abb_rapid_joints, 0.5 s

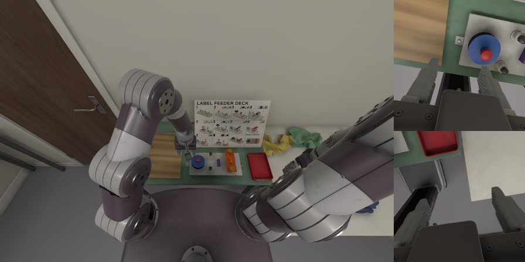R joints 54 0 20 126 0 33 -54, 216 -407 1111, 0 -1 -100, 0 -100 1, 94. L joints -25 28 14 120 -2 18 27, 355 51 1009, 0 1 -100, 0 -100 -1, 62. Torso joints 821. Base. Head 0 55. Camera 14 -2 1686, 57 0 -82, 0 -100 0
T_ROB_R: MoveAbsJ [54.4,-0.5,20.4,126.2,-0.2,33.5,-54.3], vmax, fine, tool0;
T_ROB_R: g_MoveTo 94.0;
T_ROB_L: MoveAbsJ [-25.4,28.3,13.6,119.8,-2.0,18.4,27.4], vmax, fine, tool0;
T_ROB_L: g_MoveTo 62.0;
Set_torso [820.6];
Set_base [0.0,0.0,0.0];
Set_head [0.0,55.0];

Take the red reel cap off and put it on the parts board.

T_ROB_R: MoveAbsJ [54.4,-0.5,20.4,126.3,-0.2,33.5,-54.3], vmax, fine, tool0;
T_ROB_L: MoveAbsJ [-32.7,36.4,14.3,112.1,0.8,16.9,32.0], vmax, fine, tool0;
Set_base [0.1,0.0,0.0];
Set_head [0.1,55.0];
